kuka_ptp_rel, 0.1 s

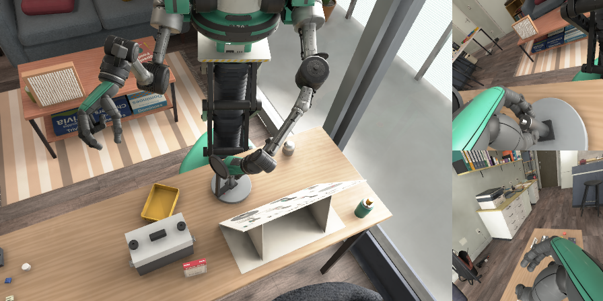R joints 47 13 6 102 -4 -90 70, 622 -347 496, 69 30 -66, 41 -91 1, 27, tips 15 26 125, 24 67 126, 7 68 126, -10 40 66, -21 39 59. L joints 67 8 -93 44 117 -69 -97, 463 -22 81, -2 0 -100, 52 85 -1, 16, tips 16 -32 124, 24 -63 125, 5 -62 125, -10 -43 56, -22 -42 51. Torso joints 364. Base. Camera 1107 -125 1109, -59 7 -80, 5 100 4

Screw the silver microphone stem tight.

R: PTP_REL {A1 0.01, A2 -0.02, A3 -0.04, A4 0.05, A5 -0.04, A6 -0.04, A7 0.02}
R: GRIP(27.6)
L: PTP_REL {A1 -0.14, A2 -0.49, A3 0.34, A4 -1.10, A5 0.13, A6 -0.75, A7 -1.18}
L: GRIP(1.6)
